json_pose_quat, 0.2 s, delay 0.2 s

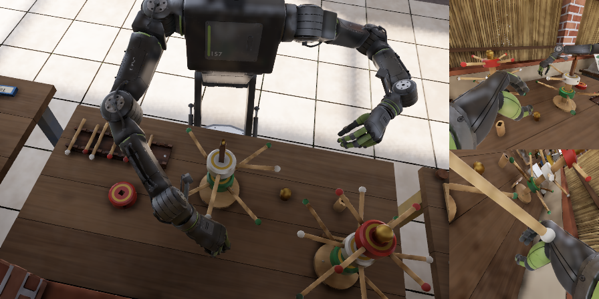R 632 -42 135, 20 -3 -98, 15 99 0, 30, tips 15 24 124, 24 69 125, 6 69 125, -10 40 66, -22 39 59. L 336 340 262, 11 -73 -68, -90 22 -38, 30, tips 15 -24 125, 24 -69 126, 6 -69 125, -10 -40 66, -21 -39 60. Base. Camera 893 -44 1073, -52 3 -85, -2 100 5
{"right": {"position": [0.632, -0.042, 0.135], "rotation": [0.101, 0.076, 0.992, -0.008], "gripper": 0.030, "thumb": [0.015, 0.024, 0.124], "index": [0.024, 0.069, 0.125], "middle": [0.006, 0.069, 0.125], "ring": [-0.010, 0.040, 0.066], "little": [-0.022, 0.039, 0.059]}, "left": {"position": [0.336, 0.340, 0.262], "rotation": [0.169, 0.509, -0.762, 0.364], "gripper": 0.030, "thumb": [0.015, -0.024, 0.125], "index": [0.024, -0.069, 0.126], "middle": [0.006, -0.069, 0.125], "ring": [-0.010, -0.040, 0.066], "little": [-0.021, -0.039, 0.060]}, "base": [0.000, 0.000, 0.000]}

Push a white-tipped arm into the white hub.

{"right": {"position": [0.610, -0.037, 0.131], "rotation": [0.103, 0.074, 0.992, -0.009], "thumb": [0.016, 0.024, 0.124], "ring": [-0.010, 0.040, 0.065], "little": [-0.021, 0.039, 0.059]}, "left": {"rotation": [0.168, 0.509, -0.762, 0.364], "little": [-0.021, -0.039, 0.059]}}
